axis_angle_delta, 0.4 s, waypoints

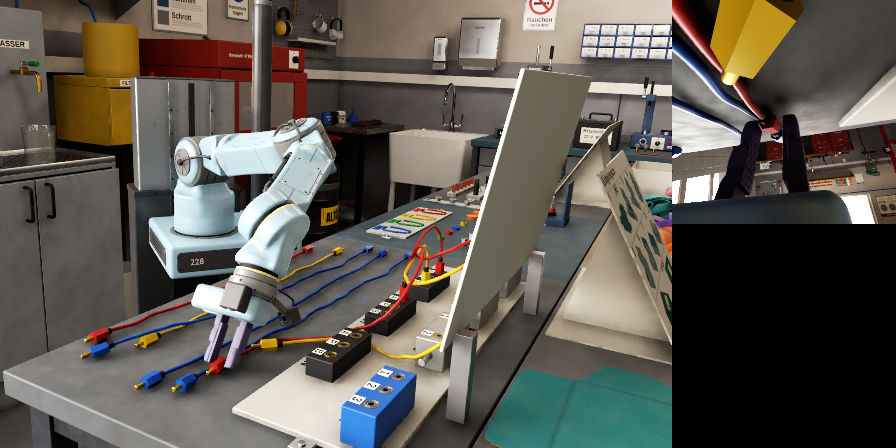R 787 -144 19, 33 -43 -84, 79 61 0, 23. Camera 1506 -350 393, -87 43 -24, 43 90 4

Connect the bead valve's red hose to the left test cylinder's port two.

position: -0.1 -0.1 -0.4; gripper: 0.0
